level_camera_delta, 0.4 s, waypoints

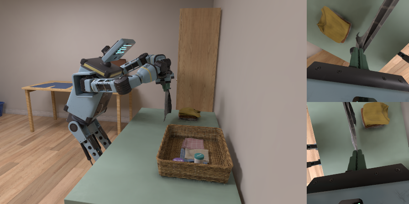R 94 330 1640, 20 88 42, 97 -13 -19, 2. L 131 352 1833, 14 99 -3, -99 14 -9, 2. Base. Camera 622, 0 25 97, 100 -1 0

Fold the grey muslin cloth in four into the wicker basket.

R516527500499500493498 L516529502500504493499 B500500500
